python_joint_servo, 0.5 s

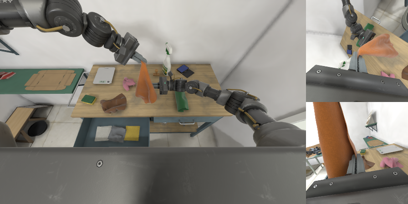R joints 52 27 -78 80 -14 37 50, 539 31 1074, -1 100 0, 100 1 0, 2. L joints 111 35 -105 113 -35 8 17, 534 44 1259, 19 -68 -70, -27 65 -71, 2. Torso joints 893. Base. Head 0 59. Camera 118 0 1574, 52 0 -86, 0 -100 0
right.servo_j([0.911, 0.466, -1.367, 1.399, -0.237, 0.643, 0.865])
right.gripper.move(0.002)
left.servo_j([1.933, 0.608, -1.835, 1.972, -0.608, 0.143, 0.293])
left.gripper.move(0.002)
torso.move(0.893)
base.move(0.000, 0.000, 0.000)
head.move(-0.001, 1.028)

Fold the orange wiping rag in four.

right.gripper.move(0.000)
left.gripper.move(0.000)
